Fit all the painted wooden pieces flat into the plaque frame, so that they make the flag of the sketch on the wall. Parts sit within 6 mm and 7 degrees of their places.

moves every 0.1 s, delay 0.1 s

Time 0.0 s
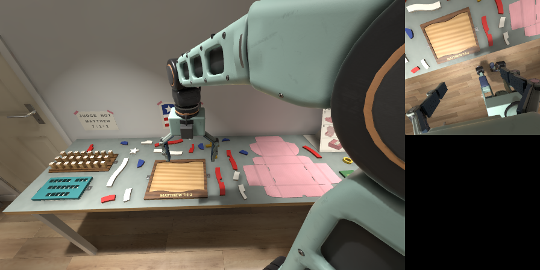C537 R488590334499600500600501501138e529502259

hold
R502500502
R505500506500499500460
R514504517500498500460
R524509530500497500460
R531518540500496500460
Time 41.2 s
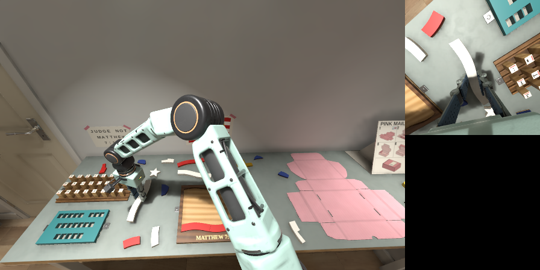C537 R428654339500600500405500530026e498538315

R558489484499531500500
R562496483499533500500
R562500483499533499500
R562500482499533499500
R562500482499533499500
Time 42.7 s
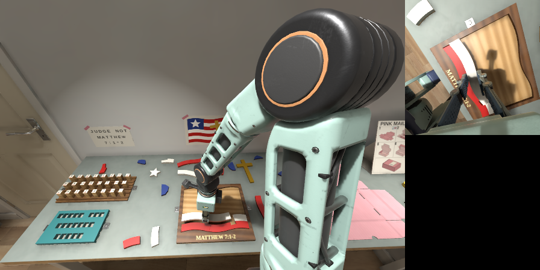C537 R503655318499600500514500599026e528508285

R500501500500500500500
R500500500
hold
hold
hold
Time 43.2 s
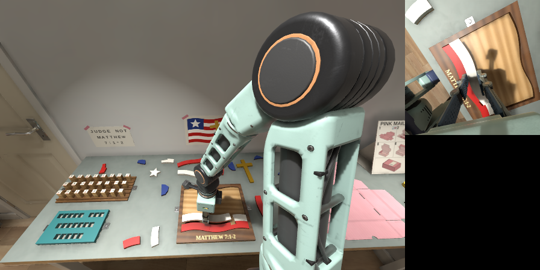C537 R503656318500600500514500599026e528508286

R500501501
R499503501
R499505501500501500500
R499506501
R499506501
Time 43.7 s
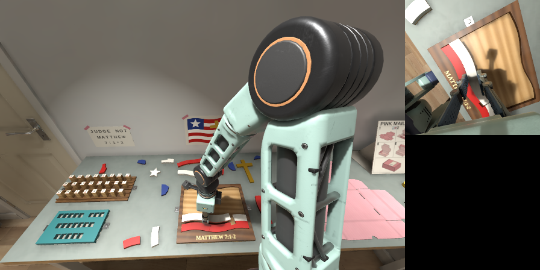C537 R503657319500600500515500599026e527509288

R499505500
R499504499
R499502497
R499501496
R499501498
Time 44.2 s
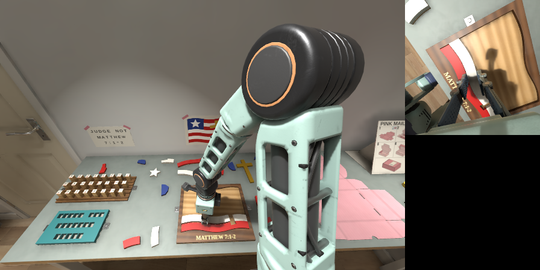C537 R502660318500600500515500599026e526510290

hold
hold
hold
R500500500500500500510
R500500500500500500504
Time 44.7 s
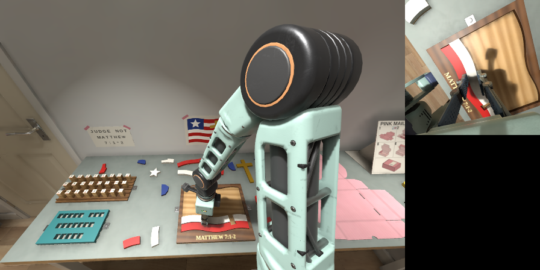C537 R502660318500600500515500599026e525510290

hold
hold
hold
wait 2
R499496503500499500512
R498492509
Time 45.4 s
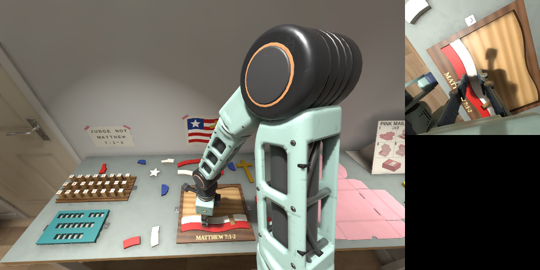C537 R502660318500600500515500599030e525510290

R496485524500498500500
R493480541500497500500
R490484554500495500500
R489492561500494500500
R488497566500494500500
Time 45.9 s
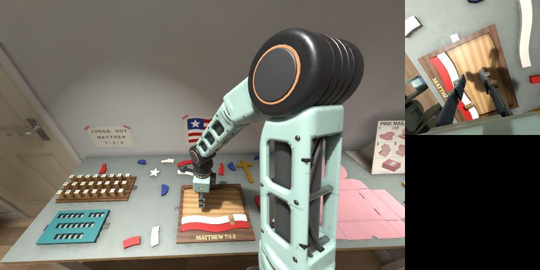C537 R498652338500600500508500600042e529511293

R488500566501495500500
R488501565501495500500
R488501565501494500500
R488501566502494500500
R488501565502494500500
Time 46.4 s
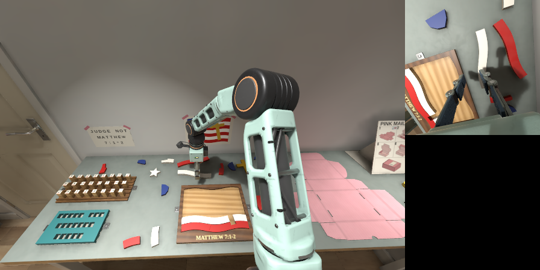C537 R491651373500600499497501600042e528526313

R488502562501495500500
R490505555501495500500
R492509542502496500500
R494512528502498500500
R497510515
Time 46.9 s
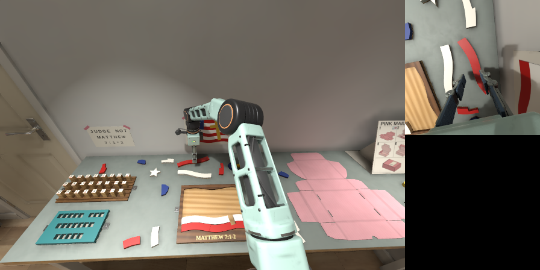C537 R486654401500600499488501599042e523548330

R498506506
hold
hold
hold
hold
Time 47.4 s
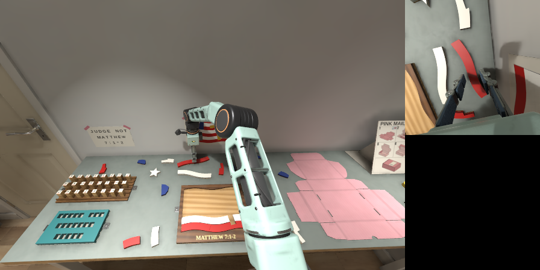C537 R485656404500600500488500599042e521553332

hold
R498503500500499500500
R497506499
R497509499
R498510499
R499510499
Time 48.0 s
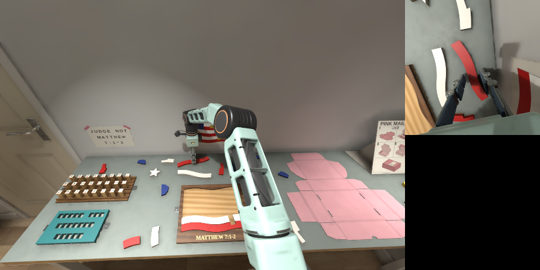C537 R484659404500600500487500599042e521554333

R499508500
R500505500
hold
hold
R500500500
R500500500500500500474
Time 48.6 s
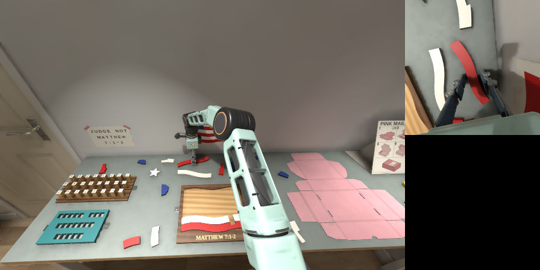C537 R484662404500600500487500599042e520555333

hold
R500500500
hold
hold
hold
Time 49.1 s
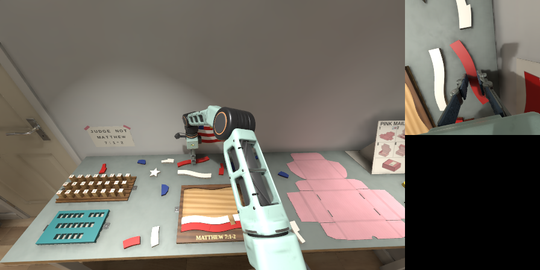C537 R484662404500600500487500599026e520555333

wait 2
R500496500
R500491498
R502480491500501500500
R504473481500502500500
R508474466500503500500
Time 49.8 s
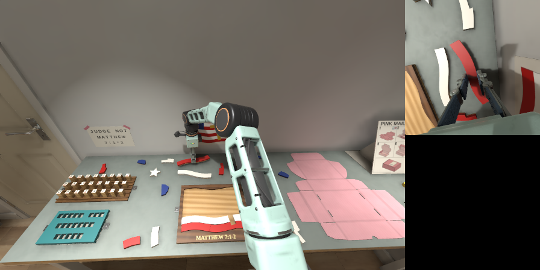C537 R485656401500600500488500599026e521551331

R511481451500505500500
R512490442499506500500
R513496440498506500500
R513500440498506500500
R514500439499506500500
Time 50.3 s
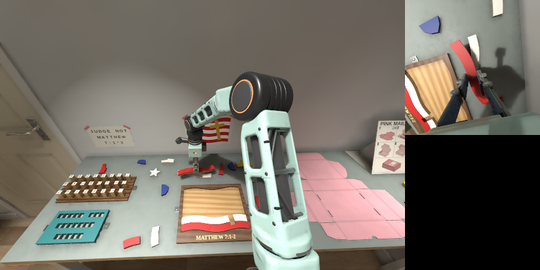C537 R491649373500600501498499600026e527528315

R513500440499506500500
R513500441499506500500
R513500443498506500500
R512500447498505500500
R510503455499504500500
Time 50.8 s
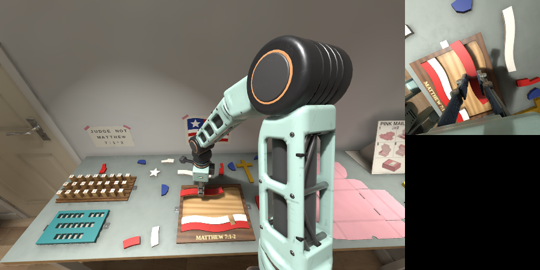C537 R499649341500600501510499600026e529513296

R507508465499504499500
R505513475
R503515485499501500500
R502512492
R501506498
